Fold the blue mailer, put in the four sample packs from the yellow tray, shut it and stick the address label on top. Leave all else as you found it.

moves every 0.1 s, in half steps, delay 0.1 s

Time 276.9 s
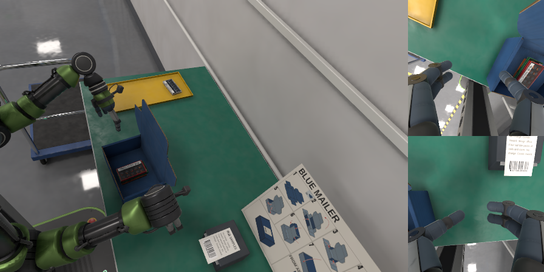C552 R505699320528596500545487412036t500473629i512526631m488526631e420675283 L438697423506600505577499437086t500552645i512449646m488449646e368673371

L543470645501450502500
L576482637504450502500
L595492629503450501500
L607496623504452499500
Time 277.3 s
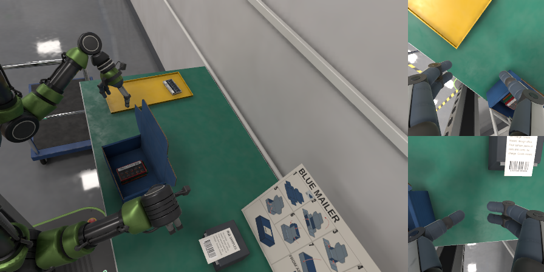C552 R505699320528596500545487412036t500473629i512526631m488526631e420675283 L445693443503600507590500457086t500552645i512449646m488449646e382675387

L611498621504452499500
L614496621504452499500
L614496621503452498500
L615496620503452498500
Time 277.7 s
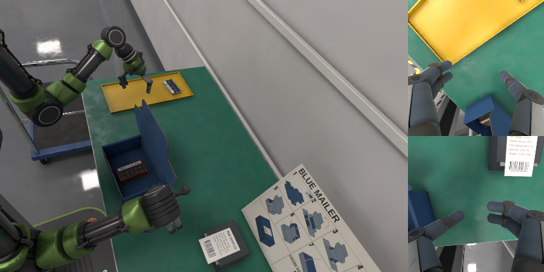C552 R505699320528596500545486412036t500473629i512526631m488526631e419675283 L463693463501600508599501483086t500552645i512449646m488449646e396672403

L612500620503452498500
L611504621503452498500
L606516621503452498500
L592540619503452498500
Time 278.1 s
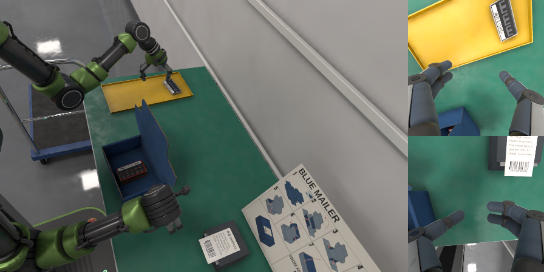C552 R505699320528596500545486412036t500473629i512526631m488526631e419675283 L484694485498600508599501513086t500552645i512449646m488449646e411664417

L579570613504452499500
L563600600504452499500
L549614583504454499500
L530590555504468499500
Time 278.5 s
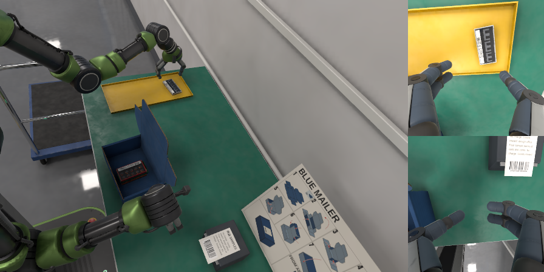C552 R505699320528596500545486412036t500473629i512526631m488526631e419675283 L495708502495600508592501539086t500552645i512449646m488449646e422653428

L514552527503482498500
hold
hold
hold
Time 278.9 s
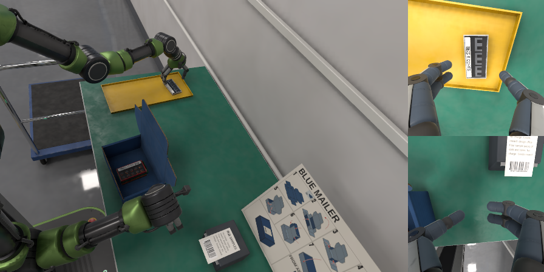C552 R504699320528596500545486412036t500473629i512526631m488526631e419675283 L497714506495600509589500546086t500552645i512449646m488449646e424650431

hold
hold
L502524496492490496500t500495500i500504500m500505500
L505550494484480491500i500505500
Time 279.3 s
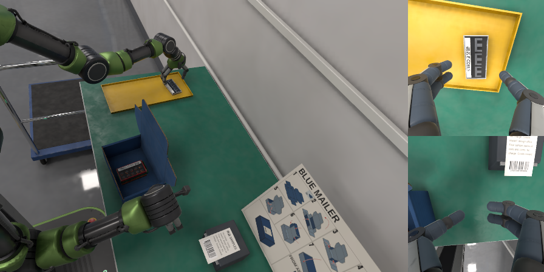C552 R505699320528596500545486412036t500473629i512526631m488526631e419675283 L497715506496600508588500547085t500551645i512450646m488450646e424650431

L504572495483480490500t500495500i500505500m500505500
L502576496487488492500t500495500i500505500m500505500
L499556496t500498500i500501500m500502500
L498530497t500494500i500505500m500505500
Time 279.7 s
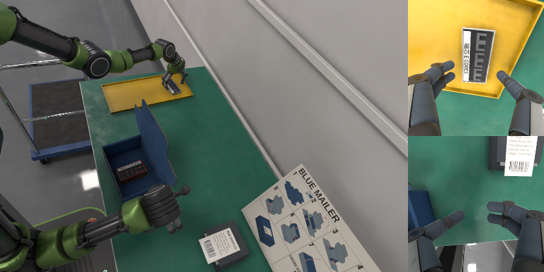C552 R505699320528596500545486412036t500473629i512526631m488526631e419675283 L498727505500600500584500554073t500545645i512455646m488456646e427645435

Lt500498500i500502500m500502500
Lt500492500i500506500m500506500
Lt500501500i500502500m500501500
Lt500501500
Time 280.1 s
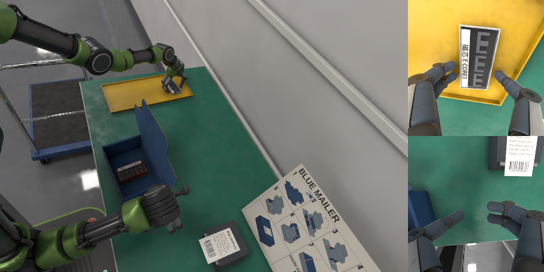C552 R504699320528596500545486412036t500473629i512526631m488526631e419675283 L498728505500600500584500554065t500541645i512458646m488459646e427644436

Lt500493500i500507500m500507500
Lt500488500i500512500m500512500
Lt500488500i500512500m500512500
Lt500498500i500502500m500502500
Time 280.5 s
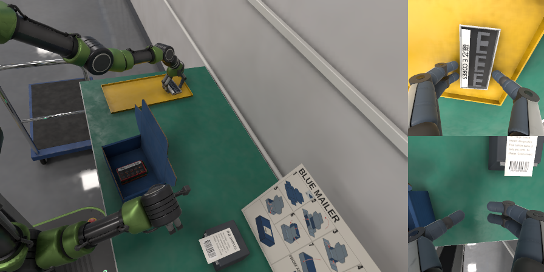C552 R504699320528596500545486412036t500473629i512526631m488526631e419675283 L498728505500600500584500554053t500535646i512465646m488465647e427644436

Lt500494498i500502499m500504499
Lt500488497i500506499m500508499
Lt500487497i500508499m500509499
Lt500487497i500510498m500511498
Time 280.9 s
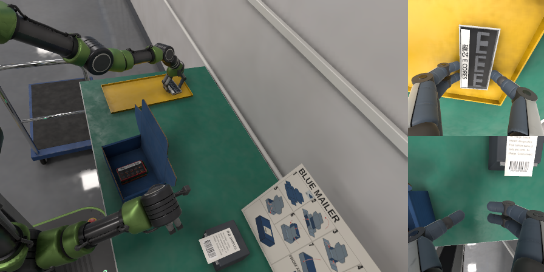C552 R504699320528596500545486412036t500473629i512526631m488526631e419675283 L498728505500600500584500554051t500533645i512465646m488465646e427644436

Lm500512498
hold
Li500510499
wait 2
L497456492504504502500
L494414487508508504500
L485372474514516507500
